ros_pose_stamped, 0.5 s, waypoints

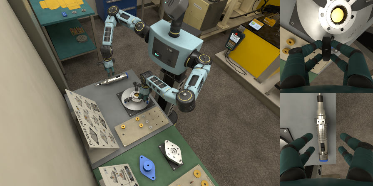R 317 -350 101, 0 0 -100, -36 -93 0, 59, tips 19 -38 131, 19 38 131, -19 37 131, -19 -38 131. L 300 19 99, 1 1 -100, -95 -32 -1, 16, tips 18 16 129, 19 -16 129, -19 -16 130, -19 16 130. Base. Camera 845 428 1079, -45 -38 -81, -69 72 5
right_pose: {position: {x: 0.3170, y: -0.3497, z: 0.1006}, orientation: {x: 0.983, y: -0.182, z: -0.001, w: 0.001}}
right_gripper: {position: 0.0590}
right_thumb: {thumb_x: 0.0186, thumb_y: -0.0376, thumb_z: 0.1313}
right_index: {index_x: 0.0186, index_y: 0.0376, index_z: 0.1309}
right_middle: {middle_x: -0.0186, middle_y: 0.0374, middle_z: 0.1308}
right_ring: {ring_x: -0.0186, ring_y: -0.0377, ring_z: 0.1308}
left_pose: {position: {x: 0.2997, y: 0.0193, z: 0.0993}, orientation: {x: -0.812, y: 0.583, z: -0.002, w: 0.005}}
left_gripper: {position: 0.0163}
left_thumb: {thumb_x: 0.0184, thumb_y: 0.0165, thumb_z: 0.1295}
left_index: {index_x: 0.0186, index_y: -0.0161, index_z: 0.1294}
left_middle: {middle_x: -0.0186, middle_y: -0.0163, middle_z: 0.1296}
left_ring: {ring_x: -0.0186, ring_y: 0.0162, ring_z: 0.1295}
base: {forward: 0.0000, left: 0.0000, turn_left: 0.000}

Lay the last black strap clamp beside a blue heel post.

right_pose: {position: {x: 0.3167, y: -0.3502, z: 0.1009}, orientation: {x: 0.983, y: -0.182, z: 0.000, w: 0.001}}
right_gripper: {position: 0.0592}
right_thumb: {thumb_x: 0.0183, thumb_y: -0.0380, thumb_z: 0.1306}
right_index: {index_x: 0.0186, index_y: 0.0385, index_z: 0.1309}
right_middle: {middle_x: -0.0186, middle_y: 0.0381, middle_z: 0.1309}
right_ring: {ring_x: -0.0186, ring_y: -0.0383, ring_z: 0.1308}
left_pose: {position: {x: 0.2783, y: 0.0099, z: 0.0833}, orientation: {x: -0.786, y: 0.618, z: 0.001, w: -0.001}}
left_gripper: {position: 0.0013}
left_thumb: {thumb_x: 0.0184, thumb_y: 0.0043, thumb_z: 0.1248}
left_index: {index_x: 0.0186, index_y: 0.0035, index_z: 0.1209}
left_middle: {middle_x: -0.0186, middle_y: 0.0034, middle_z: 0.1209}
left_ring: {ring_x: -0.0186, ring_y: -0.0027, ring_z: 0.1210}
